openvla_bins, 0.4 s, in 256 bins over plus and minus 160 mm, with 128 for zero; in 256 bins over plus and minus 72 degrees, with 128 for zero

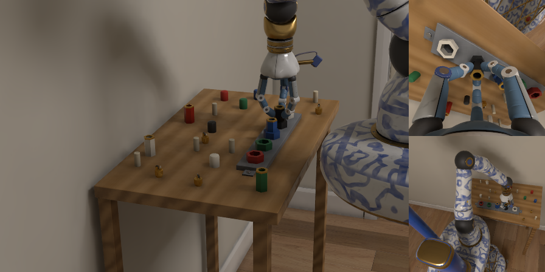R 180 -61 1624, 4 92 39, -34 38 -86, 17, tips 0 -15 146, 14 8 146, -15 9 146. Base. Camera 625, -3 -92 -38

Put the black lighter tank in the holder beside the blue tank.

128 133 130 128 128 128 2 128 131 126 125 126 126 131 126 126 128 128 128
